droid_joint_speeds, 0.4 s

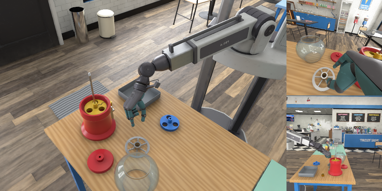R joints 38 76 94 41 -48 -23, 637 -294 124, 21 42 -88, 90 -44 0, 18, tips 15 23 122, 15 75 123, 6 36 87, -8 32 78, -18 32 70. Torso joints 692. Base. Camera 1153 -5 835, -65 -34 -68, -49 87 3

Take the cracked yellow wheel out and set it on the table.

[0.28, 0.26, -0.054, -0.07, -0.29, 0.06, 0.82, 0.000, -0.003, 0.000, 0.000, 0.000, 0.000, 0.000, 0.000, 0.000, 0.000, 0.000, 0.000, 0.000, 0.000, 0.000, 0.000, 0.000, 0.000, 0.000]
